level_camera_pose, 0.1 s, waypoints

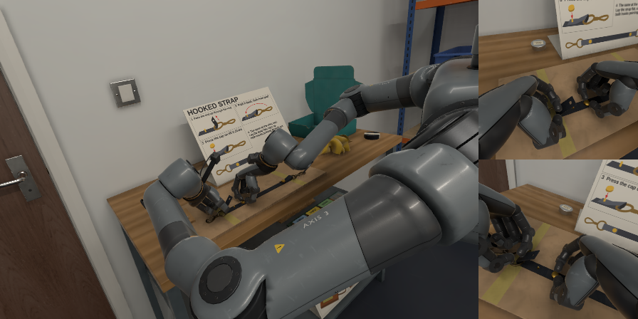R -49 446 715, -25 93 -26, -58 7 81, 1, tips 17 33 108, 25 55 109, 6 45 64, -13 42 57. L -102 428 660, 57 81 13, 54 -25 -81, 0, tips 18 -36 107, 25 -57 109, 6 -43 75, -13 -40 67. Base. Camera 456, -6 39 92, 99 14 0
R488612429475593474442507581001t500500500i500500500m500500500r500500500 L474607415557581513554475419000t500500500i500500500m500500500r500500500 B500500500

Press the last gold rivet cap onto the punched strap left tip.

R488612429476593473441508581000t501506498i500495497r500499500 L476608416557581513553475419000t500501500
